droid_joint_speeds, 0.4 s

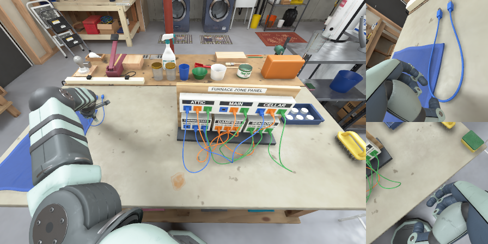R joints 164 47 12 90 47 -58 7, 461 -332 349, -19 80 -58, 58 -38 -72, 19, tips 14 17 91, 14 61 92, 5 36 62, -8 34 56. L joints 117 64 -2 58 31 -4 1, 350 755 52, -1 0 -100, -10 -100 0, 14, tips 14 -21 90, 14 -59 91, 5 -36 63, -9 -34 55. Torso joints 827. Base. Head 31 49. Camera 121 42 677, 56 34 -75, 52 -86 0

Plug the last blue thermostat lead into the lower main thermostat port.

[0.00, 0.00, 0.00, 0.00, 0.00, 0.00, 0.00, 0.76, 0.000, 0.000, 0.000, 0.000, 0.000, 0.000, 0.000, 0.000, 0.000, 0.000, 0.000, 0.000, -0.61, -0.08, 0.26, -0.21, -0.21, -0.06, 0.20, 0.93, 0.000, -0.004, 0.001, 0.001, 0.010, -0.002, 0.000, 0.000, -0.001, 0.000, 0.000, -0.001, 0.000, 0.000, 0.000, 0.000, 0.00, 0.00]
